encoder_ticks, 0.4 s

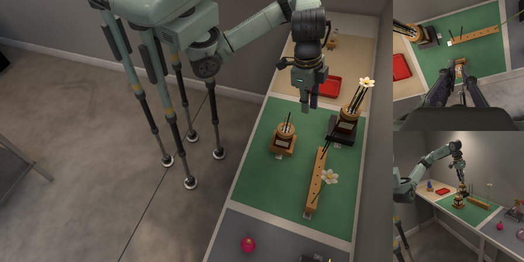R joints -57 113 59 108 68 104 117, 657 -24 241, 21 1 -98, 7 -100 1, 14. Torso joints 617. Base. Camera 830 -571 868, -47 36 -81, 73 68 -12
1394,3337,2718,3272,2820,3228,3376,14,617,0,0,2048

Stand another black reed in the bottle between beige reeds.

1434,3274,2733,3135,2889,3246,3729,14,617,0,0,2048
